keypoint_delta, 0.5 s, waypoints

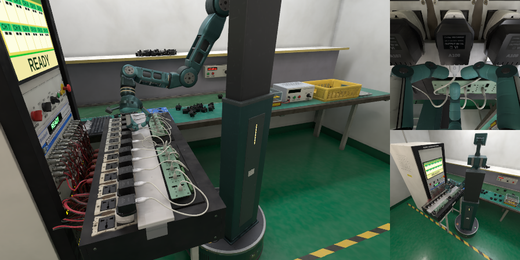R -260 375 862, 20 98 6, 21 -10 97, 23, tips 0 -20 137, 17 10 136, -17 10 136. Base. Camera 540, -1 41 91, 100 2 0

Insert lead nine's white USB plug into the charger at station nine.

R515478533480502494480506494t500500500i500500500m500500500 B500500500
